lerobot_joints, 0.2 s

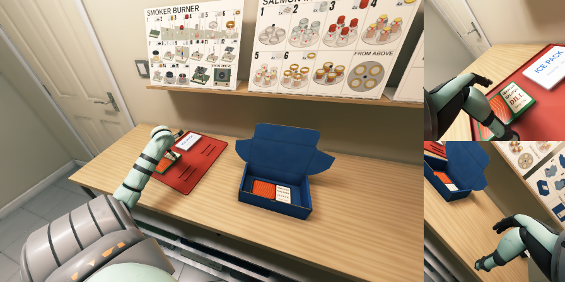R joints 45 85 -30 127 96 -70 48, 442 -247 220, 6 4 -100, 88 48 7, 70, tips 13 -2 104, 18 80 106, 4 80 105. L joints 0 40 31 108 49 -123 122, 337 623 75, 26 3 -97, 14 -99 0, 81, tips 13 20 98, 17 -96 101, 3 -99 100. Torso joints 288. Base. Head 43 34. Camera 99 61 570, 55 57 -61, 69 -73 -6
{"right_j1.pos": 44.9, "right_j2.pos": 84.9, "right_j3.pos": -29.6, "right_j4.pos": 127.2, "right_j5.pos": 95.9, "right_j6.pos": -69.9, "right_j7.pos": 47.8, "right_grip.pos": 86, "right_thumb_x.pos": 12.8, "right_thumb_y.pos": -1.7, "right_thumb_z.pos": 104.4, "right_index_x.pos": 17.5, "right_index_y.pos": 80.4, "right_index_z.pos": 105.7, "right_middle_x.pos": 3.5, "right_middle_y.pos": 80.5, "right_middle_z.pos": 105.2, "left_j1.pos": -0.3, "left_j2.pos": 40.4, "left_j3.pos": 31.1, "left_j4.pos": 107.7, "left_j5.pos": 49.0, "left_j6.pos": -122.6, "left_j7.pos": 121.6, "left_grip.pos": 100, "left_thumb_x.pos": 13.1, "left_thumb_y.pos": 19.7, "left_thumb_z.pos": 98.4, "left_index_x.pos": 17.3, "left_index_y.pos": -96.0, "left_index_z.pos": 101.2, "left_middle_x.pos": 3.0, "left_middle_y.pos": -98.6, "left_middle_z.pos": 100.4, "t1.pos": 288.5, "forward.pos": 0.0, "left.pos": 0.0, "turn_left.pos": 0.0, "pan.pos": 43.5, "tilt.pos": 34.4}

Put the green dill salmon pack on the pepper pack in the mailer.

{"right_j1.pos": 45.0, "right_j2.pos": 84.8, "right_j3.pos": -29.6, "right_j4.pos": 127.1, "right_j5.pos": 96.0, "right_j6.pos": -70.0, "right_j7.pos": 47.8, "right_grip.pos": 86, "right_thumb_x.pos": 12.8, "right_thumb_y.pos": -1.7, "right_thumb_z.pos": 104.4, "right_index_x.pos": 17.5, "right_index_y.pos": 80.6, "right_index_z.pos": 105.6, "right_middle_x.pos": 3.6, "right_middle_y.pos": 80.7, "right_middle_z.pos": 105.3, "left_j1.pos": -2.2, "left_j2.pos": 41.0, "left_j3.pos": 31.8, "left_j4.pos": 106.4, "left_j5.pos": 47.9, "left_j6.pos": -120.3, "left_j7.pos": 121.3, "left_grip.pos": 100, "left_thumb_x.pos": 13.0, "left_thumb_y.pos": 19.9, "left_thumb_z.pos": 98.3, "left_index_x.pos": 17.7, "left_index_y.pos": -98.8, "left_index_z.pos": 98.9, "left_middle_x.pos": 3.0, "left_middle_y.pos": -98.7, "left_middle_z.pos": 100.4, "t1.pos": 288.1, "forward.pos": 0.0, "left.pos": 0.1, "turn_left.pos": 0.0, "pan.pos": 43.4, "tilt.pos": 34.3}
